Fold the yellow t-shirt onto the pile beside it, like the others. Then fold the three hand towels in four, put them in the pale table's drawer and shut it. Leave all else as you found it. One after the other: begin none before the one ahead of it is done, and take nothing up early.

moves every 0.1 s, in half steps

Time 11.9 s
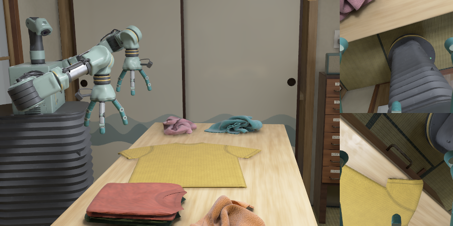C511 R439579610500600500494500600142t500418647i571541647m429541647e384544574 L457562707500600500506500400142t500582647i571459647m429459647e432509773

R498496501 L496498502
R496492502 L496492502
R496478502e503482501 L496480502e500484496
R497460503e504466500 L499460503e500466496
R499440503e505448502 L499442503e500448496
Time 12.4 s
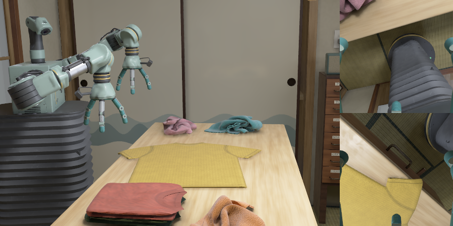C511 R439577610500600500494500600142t500418647i571541647m429541647e384542574 L457560707500600500506500400142t500582647i571459647m429459647e432506773

R499432503e505440502 L497432503e500442496
R498434501e505440502 L496434502e499442494
R498440501e503444501 L496440502e500446496
R498444501e503448501 L498446501e502448495
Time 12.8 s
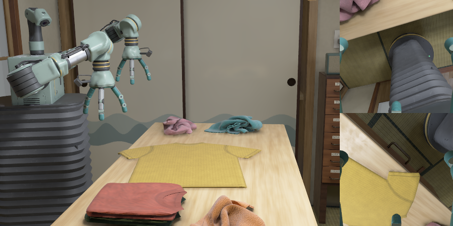C511 R439566610500600500494500600142t500418647i571541647m429541647e384532574 L457549707500600500506500400142t500582647i571459647m429459647e432496773

R496454502e500450500 L498456501e505454498
R497470503e500462500 L497472503
Re500480500 L497486503
hold
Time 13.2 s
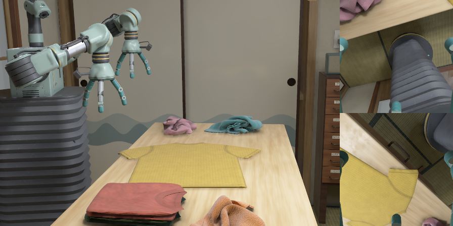C511 R439561610500600500494500600142t500418647i571541647m429541647e384525574 L457544707500600500506500400142t500582647i571459647m429459647e432490773

hold
hold
L496496502
hold
B500498499
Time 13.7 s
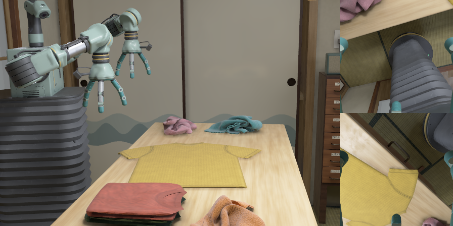C511 R439561610500600500494500600142t500418647i571541647m429541647e384525574 L457544707500600500506500400142t500582647i571459647m429459647e432490773

B501493497
B503484494
B505475490
B507465486
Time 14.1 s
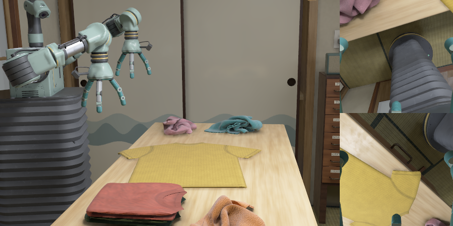C511 R438560605500600500496500600142t500418647i571541647m429541647e383525568 L458543701500600500504500400142t500582647i571459647m429459647e434490766

B508457483
B509450480
B510445478
R496496500 B511441476
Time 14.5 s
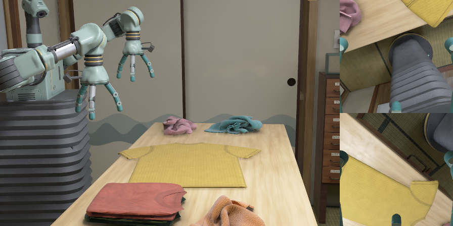C511 R438561584500600500500500600142t500418647i571541647m429541647e379525547 L461544679500600500500500400142t500582647i571459647m429459647e441490742

B512437475
B511435474
B511435474
B511436474
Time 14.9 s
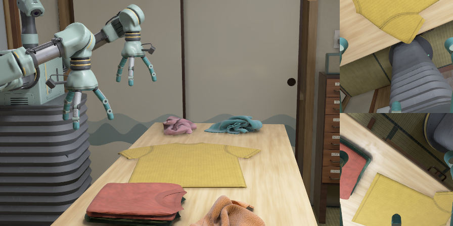C511 R433561548500600500508500600142t500418647i571541647m429541647e373525520 L464544642500600500492500400142t500582647i571459647m429459647e449490710

B511438475
B511442476
L498498505 B510448479
B509455481
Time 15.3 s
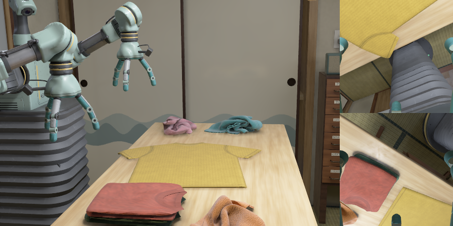C511 R427561519500600500515500599142t500418647i571541647m429541647e366525495 L464544610500600501485500401142t500582647i571459647m429459647e454490681

B507462485
B505470488
B504479492
B502488495
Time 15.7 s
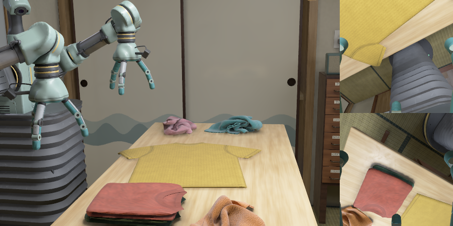C511 R423561505500600500518500598142t500418647i571541647m429541647e361525482 L464544595500600501482500402142t500582647i571459647m429459647e456490665

hold
hold
hold
hold
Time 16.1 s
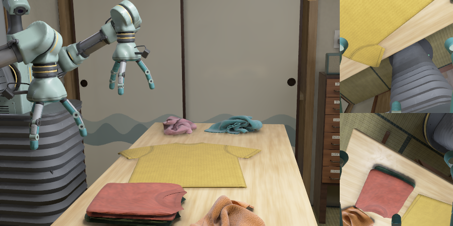C511 R423560503500600500519500598142t500418647i571541647m429541647e360525481 L464544593500600500481500402142t500582647i571459647m429459647e456490663

hold
hold
hold
hold
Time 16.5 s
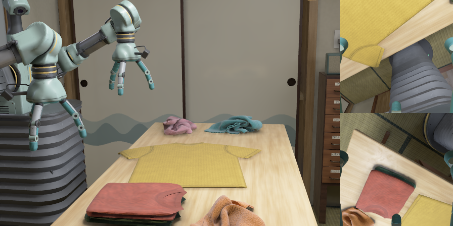C511 R423561502500600500519500598142t500418647i571541647m429541647e360525481 L463544592500600500481500402142t500582647i571459647m429459647e456490662

hold
hold
hold
hold
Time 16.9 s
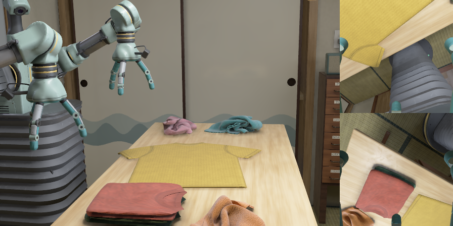C511 R423561503500600500519500598142t500418647i571541647m429541647e360525481 L464544593500600500481500402142t500582647i571459647m429459647e456490662

R502498505500504500500t500504500i497498500m503498500 L498500505500502500500t500496500i496502500m504502500
R508500514500508500500t500512500i490494500m510494500 L496504511500506500500t500488500i489506500m511506500
R514502522500514500500i490494500m510494500 L497508519500512500500t500488500i490506500m510506500
R520504530500520500500t500509499i491495499m509495499 L497512523500516500500t500490500i491506500m509506500
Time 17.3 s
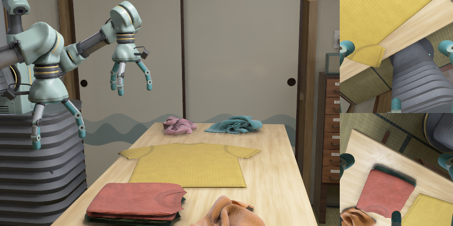C511 R423561504500600500521500598131t500427647i564537647m436537647e362525481 L463544593500600500480500402130t500574647i563463647m437463647e456491663

R527504536500528500500t500506500i491495500m509495500 L498516529500520500500t500494500i491506500m509506500
R534506542500532500500t500506500i490495500m510495500 L495520533500524500500t500495500i490505500m510505500
R539508548500538500500t500506500i490494500m510494500 L494524536500528500500t500495500i490505500m510505500
R543510551499540498500t500507500i490494500m510494500 L494526540500530500500t500494500i490505500m510505500
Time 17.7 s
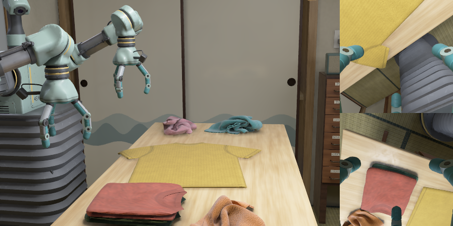C511 R429563510500600500539500592104t500437647i551529647m449529647e369525482 L463548598500600500466500406104t500564647i551471647m449471647e458492668

R544510555499542498500t500507500i490494500m510494500 L494528540500532500500t500492500i490506500m510506500
R544510555500542500500t500508500i490494500m510494500 L493528543500532500500t500492500i490506500m510506500
R544510555500542500500t500508500i490494500m510494500 L492528541500532500500t500491500i490506500m510506500
R544510555500542500500t500509500i490494500m510494500 L495528542500532500500t500492500i490506500m510506500
